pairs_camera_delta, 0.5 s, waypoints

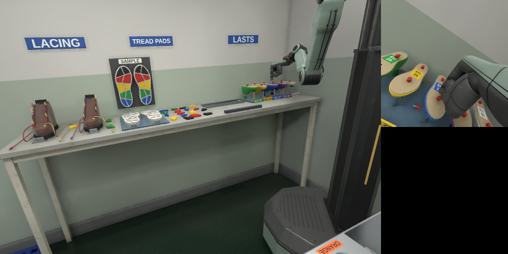R 646 -381 1484, -14 86 49, -38 -50 78, 0, tips 27 53 96, 23 57 149, 8 52 90, -13 49 80. Base. Camera 1111, -7 -95 -31

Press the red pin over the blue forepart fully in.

position x=+11 y=+4 z=+5 rotation rx=+0.3 ry=+0.5 rz=-0.3 thumb thumb_x=+0 thumb_y=+1 thumb_z=+0 index index_x=+0 index_y=+1 index_z=+0 middle middle_x=+0 middle_y=+0 middle_z=+0 ring ring_x=+0 ring_y=+0 ring_z=+0 | base forward=+0 left=+0 turn_left=+0.0
